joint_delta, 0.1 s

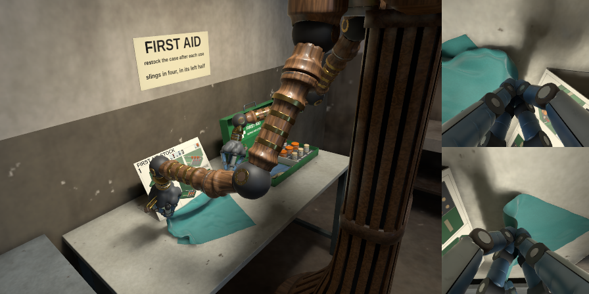R joints 46 40 -101 88 58 -62 -87, 580 2 926, -1 43 -90, -67 67 33, 2, tips 0 -9 180, 8 3 183, -1 12 184, -11 -2 184. L joints -96 -34 87 86 45 -71 -123, 624 404 911, 22 -20 -95, 60 80 -3, 0, tips 0 9 181, 10 0 184, 1 -10 184, -9 0 183. Torso joints 649. Base. Camera -231 1122 1678, 56 -73 -40, -81 -59 -5

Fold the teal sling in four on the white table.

R480503503487478502513498t500527482i457497471m501455468r545502469 L493520504478464530516500t500471480i455500469m500545469r545500469 B500500500
